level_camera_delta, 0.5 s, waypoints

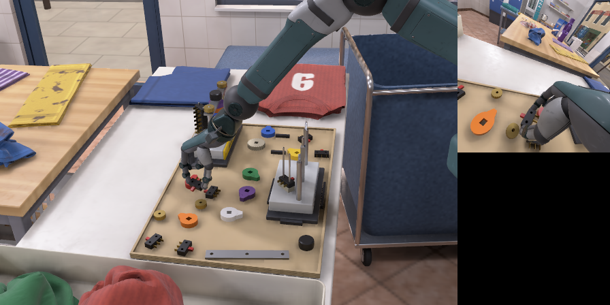R -115 741 1107, -8 97 -22, -77 8 63, 20, tips 15 22 124, 15 70 125, 6 44 65. Base. Camera 805, -3 52 86, 100 5 0

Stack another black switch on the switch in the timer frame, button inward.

R559458492515400438485t501510499i501490498m500501498 B500500500
